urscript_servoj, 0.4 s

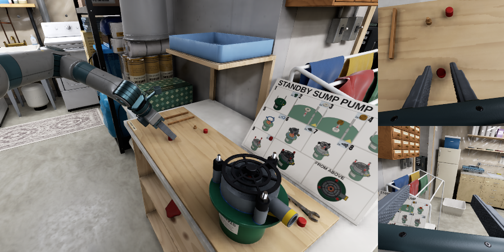R joints 45 75 8 142 -116 72 47, 520 -381 537, 98 19 -7, 18 -98 -3, 128. L joints 77 68 -97 128 -139 66 75, 590 359 43, 57 3 -82, 6 -100 0, 38. Torso joints 661. Base. Camera 298 -293 491, 44 74 -50, 86 -52 -1
servoj([0.7912, 1.3035, 0.1483, 2.4701, -2.0247, 1.2567, 0.8230]) # right
rq_move(0) # right
servoj([1.3519, 1.1853, -1.6853, 2.2262, -2.4346, 1.1580, 1.3142]) # left
rq_move(179) # left
set_torso([0.661])
set_base([0.000, 0.000, 0.0000])

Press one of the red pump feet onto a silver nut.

servoj([0.7897, 1.3032, 0.1501, 2.4709, -2.0250, 1.2569, 0.8232]) # right
servoj([1.3481, 1.1795, -1.7166, 2.2102, -2.4706, 1.1299, 1.3360]) # left
set_base([0.000, 0.000, -0.0005])
